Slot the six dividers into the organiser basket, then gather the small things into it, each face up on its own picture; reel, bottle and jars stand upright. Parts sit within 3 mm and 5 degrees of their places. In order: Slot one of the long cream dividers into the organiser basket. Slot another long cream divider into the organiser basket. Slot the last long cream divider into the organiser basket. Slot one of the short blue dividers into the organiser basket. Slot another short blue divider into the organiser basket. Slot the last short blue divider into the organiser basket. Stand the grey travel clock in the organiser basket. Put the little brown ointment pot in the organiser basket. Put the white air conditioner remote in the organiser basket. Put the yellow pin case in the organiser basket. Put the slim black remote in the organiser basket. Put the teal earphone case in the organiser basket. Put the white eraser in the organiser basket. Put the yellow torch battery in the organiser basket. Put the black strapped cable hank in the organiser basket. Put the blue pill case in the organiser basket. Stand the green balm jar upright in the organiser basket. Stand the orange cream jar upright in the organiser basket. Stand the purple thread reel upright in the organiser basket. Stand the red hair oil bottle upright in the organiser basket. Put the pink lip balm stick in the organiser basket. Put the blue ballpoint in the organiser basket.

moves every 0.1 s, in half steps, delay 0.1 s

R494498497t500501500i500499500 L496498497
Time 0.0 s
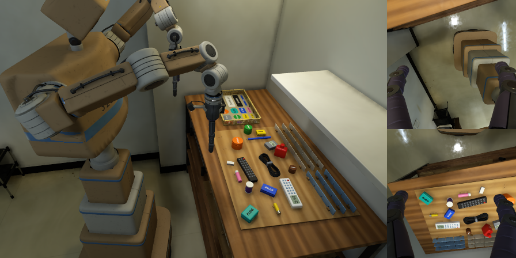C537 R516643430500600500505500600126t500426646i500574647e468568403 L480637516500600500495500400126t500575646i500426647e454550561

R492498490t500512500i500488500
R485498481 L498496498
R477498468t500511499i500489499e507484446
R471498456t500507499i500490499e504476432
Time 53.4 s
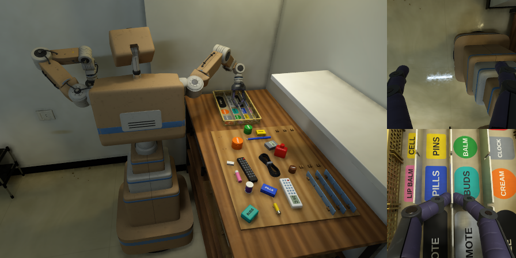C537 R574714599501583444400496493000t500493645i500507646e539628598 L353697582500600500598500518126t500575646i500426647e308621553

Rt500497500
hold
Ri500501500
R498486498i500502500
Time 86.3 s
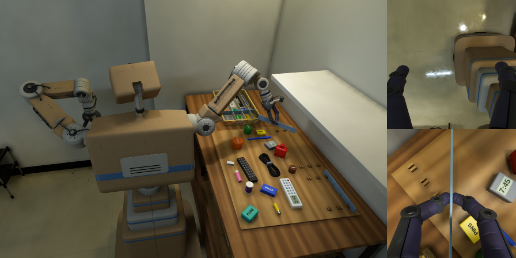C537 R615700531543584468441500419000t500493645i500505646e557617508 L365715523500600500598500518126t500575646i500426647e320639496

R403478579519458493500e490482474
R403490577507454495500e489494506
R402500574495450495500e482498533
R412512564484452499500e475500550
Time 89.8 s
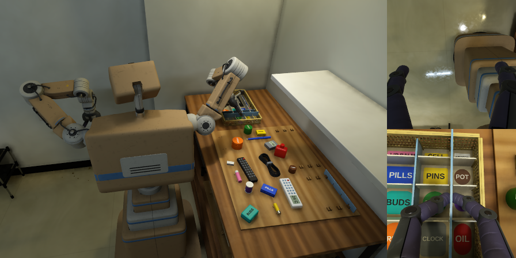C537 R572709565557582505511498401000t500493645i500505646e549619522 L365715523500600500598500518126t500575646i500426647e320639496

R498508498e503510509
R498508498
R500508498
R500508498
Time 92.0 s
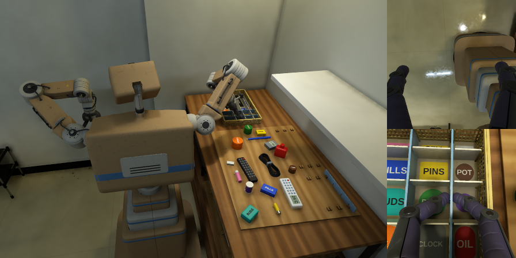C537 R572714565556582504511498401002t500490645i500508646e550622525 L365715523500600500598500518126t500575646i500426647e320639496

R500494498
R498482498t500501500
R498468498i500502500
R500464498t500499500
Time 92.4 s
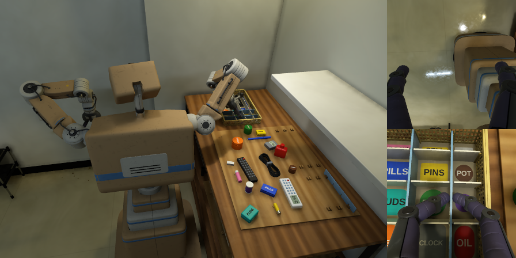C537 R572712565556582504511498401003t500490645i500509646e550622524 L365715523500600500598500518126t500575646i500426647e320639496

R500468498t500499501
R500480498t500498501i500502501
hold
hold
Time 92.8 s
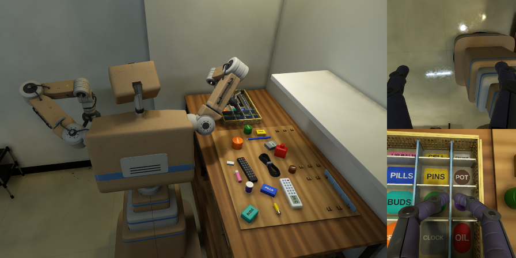C537 R572707565556583505511498401006t500488646i500511646e549619521 L365715523500600500598500518126t500575646i500426647e320639496

hold
hold
R510488492498504502500t500490500i500509500
R525478486495508503500
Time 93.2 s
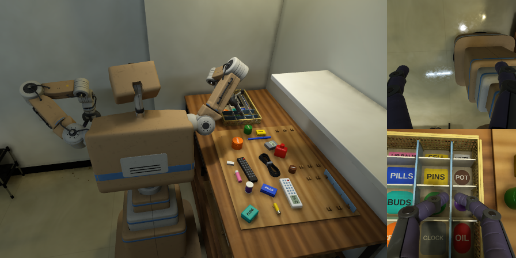C537 R572707565556583504510498401007t500488646i500512647e549619521 L365715523500600500598500518126t500575646i500426647e320639496

R545474477493514505500t500492500
R564474469491520505500
R583480464495528507500e514506492
R598488462496536510500e512510500
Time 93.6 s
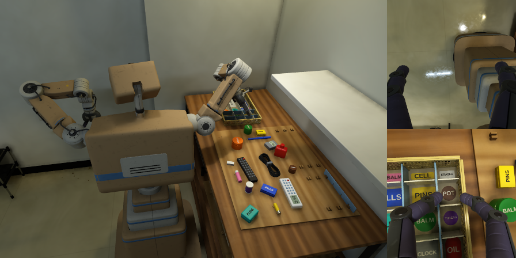C537 R584702560553585492498492400025t500478646i500520647e552619518 L365715523500600500598500518126t500575646i500426647e320639496

R600494463499538508500
R594498464501538506500
R587502464501536504500e507530530
R581502467500532500500e499534538
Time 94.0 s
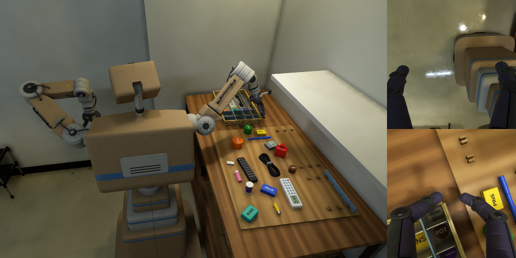C537 R605702552542588478470491405025t500478646i500521647e556623519 L365715523500600500598500518126t500575646i500426647e320639496

R579498465499532496500
R574498462497530493500
R570498461495526491500
R566496461494524487500
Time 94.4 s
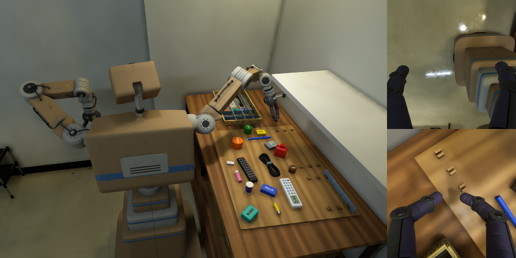C537 R622703545537587467448490415026t500478646i500521647e557632527 L365715523500600500598500518126t500575646i500426647e320639496

R562494460493522484500
R560494460493520483500
R561492456491520480500
R557492455492518478500
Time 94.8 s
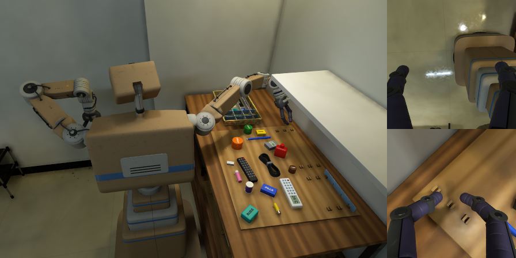C537 R635702537539581457435491424026t500478646i500521647e560647534 L365715523500600500598500518126t500575646i500426647e319639496

R545492463493514481500e515536496
R531492475496510487500e509518495
R515494486
R503496492
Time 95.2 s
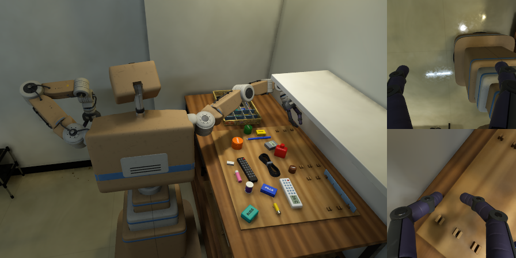C537 R646701529544574448426497433026t500478646i500521647e564656533 L365715523500600500598500518126t500575646i500426647e319639496

R498496498500500498500
hold
hold
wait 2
R497496495
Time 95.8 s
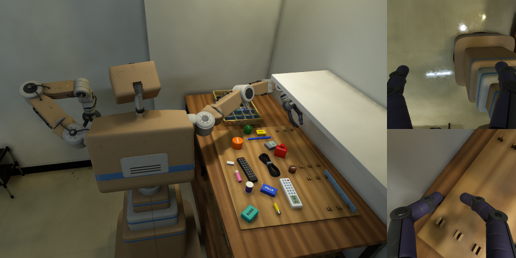C537 R647701529544573448426497433026t500478646i500521647e564656533 L365715523500600500598500518126t500575646i500426647e319639496

R495496495
hold
hold
hold
B499500496
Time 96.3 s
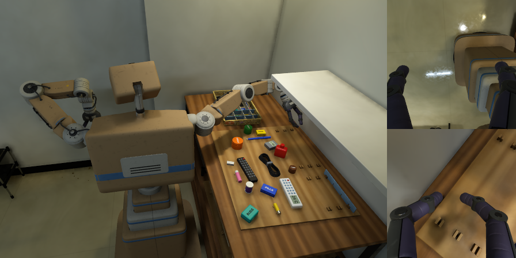C537 R646701529544573448426497433026t500478646i500521647e564656533 L365715523500600500598500518126t500575646i500426647e319639496

B495499484
B490499468
B486498453
B483498443
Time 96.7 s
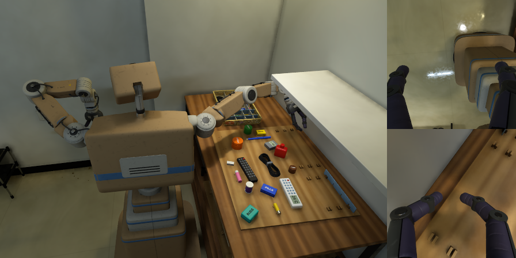C537 R650701517541573446422497437026t500478646i500521647e568656525 L369715525500600500599500513126t500575646i500426647e322639500

B481498436
B481498435
B482498438
B484498446
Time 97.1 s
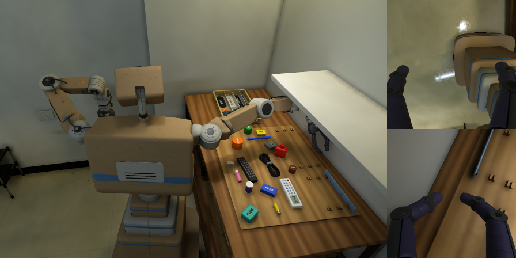C537 R659701469530573439412497453026t500478646i500521647e580656493 L385715530500600500600500494126t500575646i500426647e334639515

B487499457
B491499471
B496499487
hold
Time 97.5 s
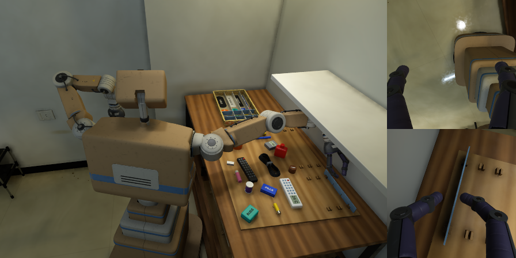C537 R660701435522573436406497465026t500478646i500521647e585656469 L396715532500600500598500481126t500575646i500426647e344639524

hold
hold
hold
hold
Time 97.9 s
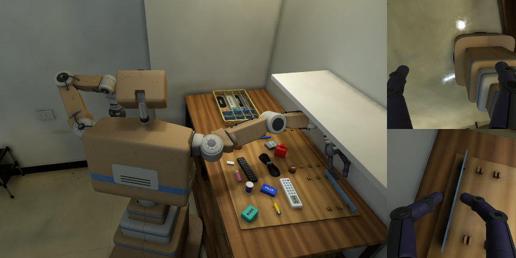C537 R660701434522573435406497465026t500478646i500521647e585656468 L397715532500600500598500480126t500575646i500426647e344639524

hold
R495496493505504497500
R496496487509510493500e502492490
R495496481514518490500e503492482
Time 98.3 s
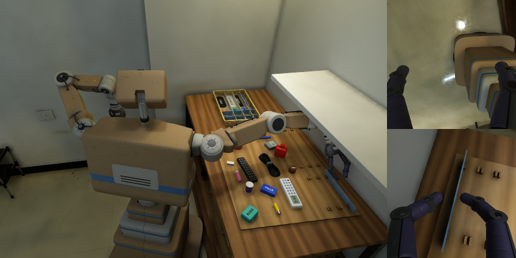C537 R660701434522574436406499466026t500478646i500521647e585655468 L397715532500600500598500480126t500575646i500426647e344639524

R494498477518524489500e506492477
R494504477518522489500e506496475
R493510481516516491500e506500479
R494516487509510493500
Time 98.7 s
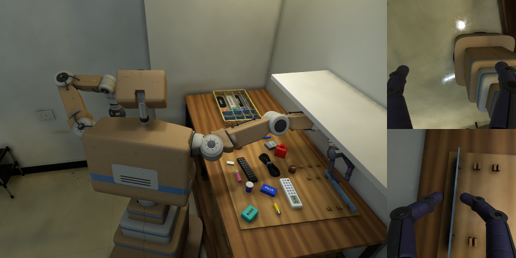C537 R660702430518580443402509481026t500478646i500521647e586653463 L396715532500600500598500480126t500575646i500426647e344639524

R497520493
R496514497
hold
R496496499502500500500
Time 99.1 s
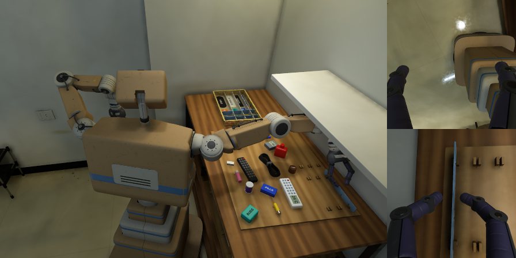C537 R660706428518582445402512486026t500478646i500521647e587654461 L396715532500600500598500480126t500575646i500426647e344639524

hold
hold
R496514497t500505500i500494500
R496532497
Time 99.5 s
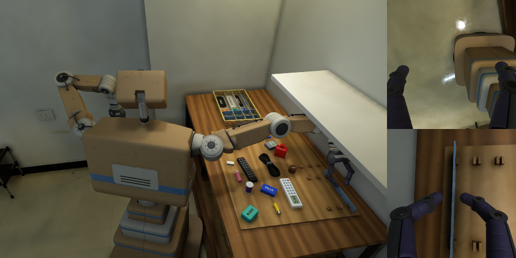C537 R660706428517582446402512486026t500478646i500521647e587654461 L396715532500600500598500480126t500575646i500426647e344639524

R498530498t500505500i500494500
R498520500t500505500i500494499
R496508499t500505500i500494499
Rt500505500i500494500
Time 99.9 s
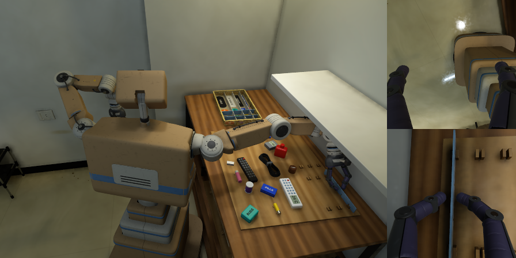C537 R660713428517582446402512486013t500484646i500514647e588656461 L397715532500600500598500480126t500575646i500426647e344639524

Rt500505500i500495500
Rt500505500i500496500
Rt500505500i500495500
Rt500501500i500499500
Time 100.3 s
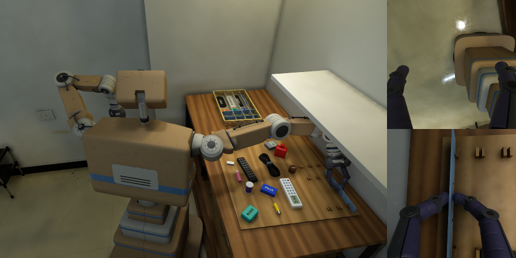C537 R660713428518582446402512486002t500490646i500509647e588656461 L396715532500600500598500480126t500575646i500426647e344639524

Rt500508496i500486493
Rt500516490i500474484
R496494497t500523486i500466477
R496480497
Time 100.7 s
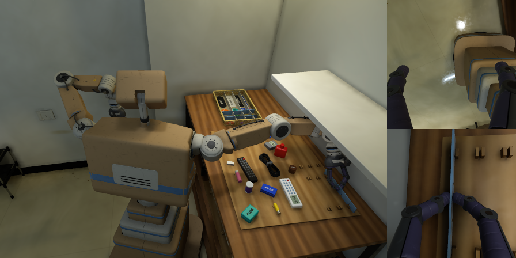C537 R660713428517582446402512486000t500493645i500507646e588656461 L396715532500600500598500480126t500575646i500426647e344639524

R498464500t500521488
R498456500
R496456499
R496472499
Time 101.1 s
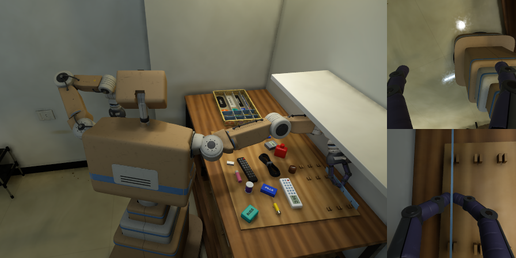C537 R660707428518582446402512486000t500493645i500506646e587654461 L396715532500600500598500480126t500575646i500426647e344639524

R496488497
R496496497
hold
hold
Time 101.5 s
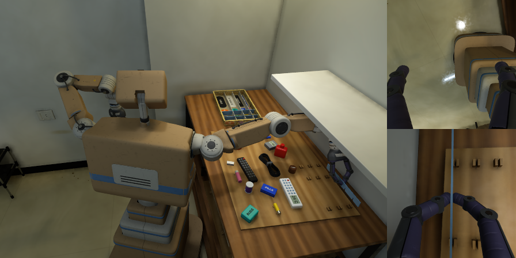C537 R660704428518582446402512486000t500493645i500506646e587653461 L396715532500600500598500480126t500575646i500426647e344639524

B506502505
B516505514
B525508523
B533511531
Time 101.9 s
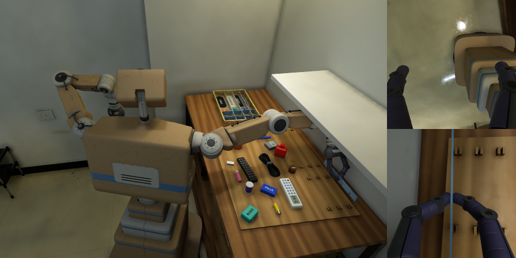C537 R660704435518582446402512484000t500493645i500506646e586653467 L395715534500600500598500482126t500575646i500426647e342639525

B538512535
B539513536
B537512534
B531510529
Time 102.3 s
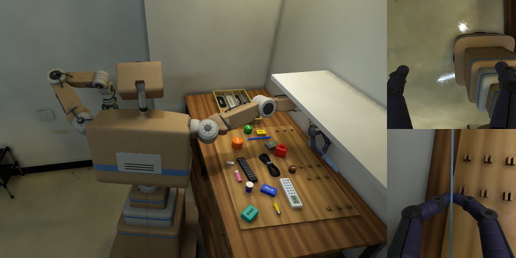C537 R656704478525582448404512473000t500493645i500506646e581653497 L382715546500600500600500494126t500575646i500426647e332639530

B523507522
B512504511
B506501506
B511501511
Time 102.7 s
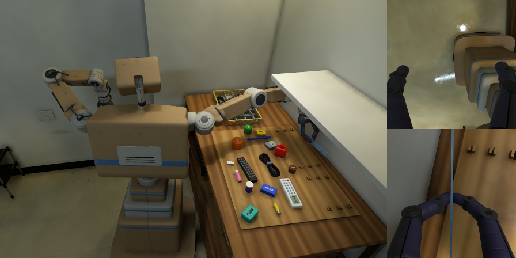C537 R653704498527582450406512468000t500493645i500506646e576653516 L375715551500600500600500499126t500575646i500426647e326639533

B521502520
B530504527
B536504533
B540505537
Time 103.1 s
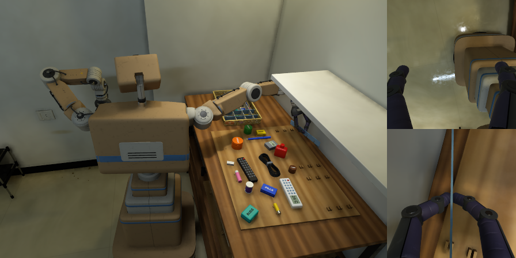C537 R650704523531582452408512462000t500493645i500506646e572653532 L369715557500600500600500506126t500575646i500426647e322639535

B540505537
B534504532
B527503526
B518502517
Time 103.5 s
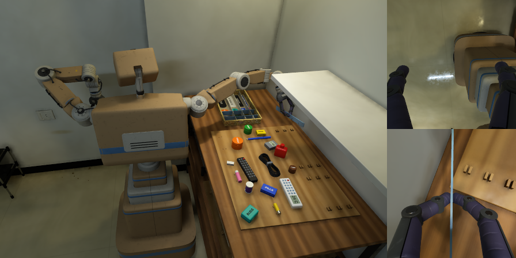C537 R642704557535582455412512453000t500493645i500506646e563653563 L360715564500600500599500515126t500575646i500426647e314639538

B508501508
hold
hold
hold
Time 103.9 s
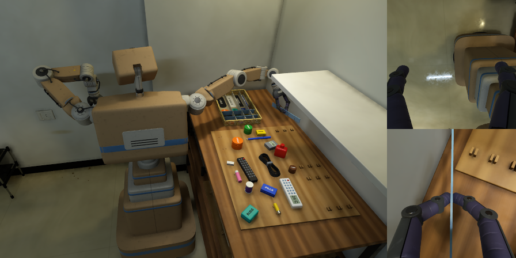C537 R639704567536582456414512451000t500493645i500506646e560653571 L357715565500600500598500518126t500575646i500426647e311639539

hold
hold
hold
R489494504502496502500
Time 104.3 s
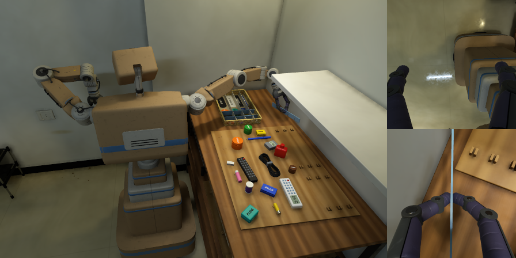C537 R639704568537582456414512451000t500493645i500506646e560653571 L357715566500600500598500518126t500575646i500426647e311639539

R478492510502490502500
R466488518501484504500
R455484527501478506500
R445482533501474508500
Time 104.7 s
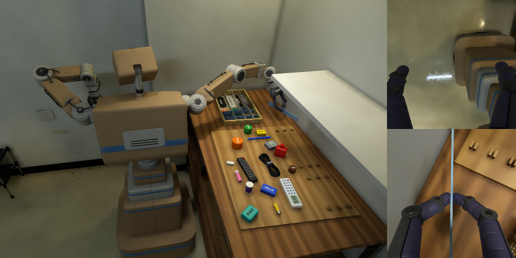C537 R634703571538584460418510443000t500493645i500506646e558646570 L357715566500600500598500518126t500575646i500426647e311639539

R437480538501470508500
R429478545501464508500
R421478547501460508500
R411480547499456506500
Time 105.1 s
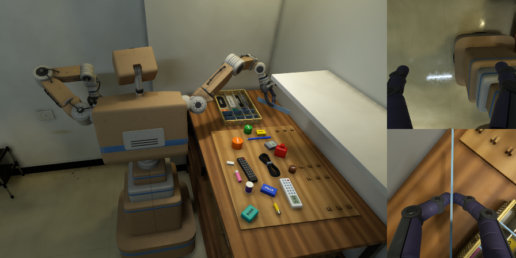C537 R620699581542586471435506424000t500493645i500506646e553630564 L357715566500600500598500518126t500575646i500426647e311639539

R405484546499456506500
R399488543499454506500
R396492539497454504500e485470467
R393496532498454502500e493482470
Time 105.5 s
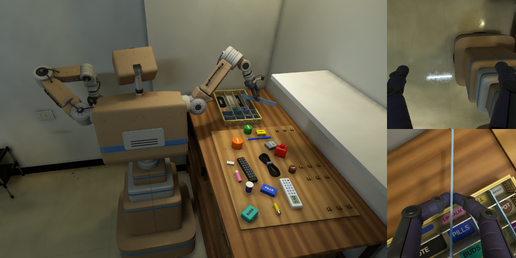C537 R599696591548587486465504406000t500493645i500506646e547618554 L357715566500600500598500518126t500575646i500426647e311639539

R394500528498454502500e489482480
R401506523496458501500e491490492
R409510519496464499500e497500504
R429514514496472499500e496502511
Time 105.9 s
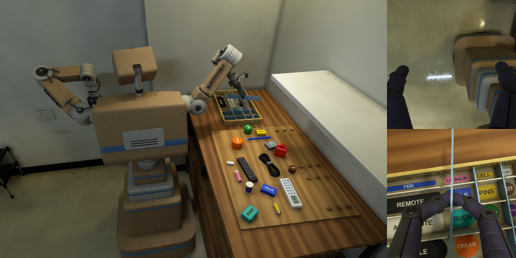C537 R577697598552586501498502400000t500493645i500506646e545613549 L356715566500600500598500518126t500575646i500426647e311639539

R448516509496478499500
R471520503498488500500
R486520500500494500500
R494514499500498502500
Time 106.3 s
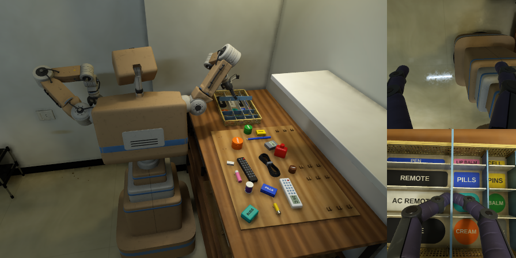C537 R567701600553585507512500401000t500493645i500506646e544614551 L356715566500600500598500518126t500575646i500426647e311639539

hold
hold
hold
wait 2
R502496498
